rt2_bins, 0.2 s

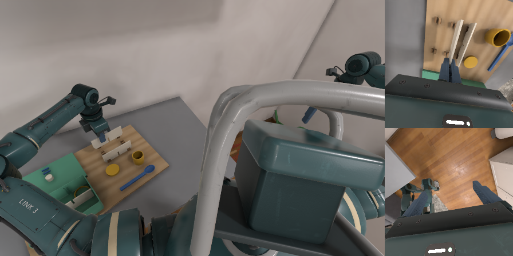R 331 -454 276, 0 0 -100, 0 -100 0, 110. L 504 318 110, 0 1 -100, -86 -51 0, 3. Base. Camera -34 143 725, 64 -22 -74, -24 -97 9

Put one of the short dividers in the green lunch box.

0 128 128 128 128 128 128 0 101 142 140 128 128 160 255 128 128 128
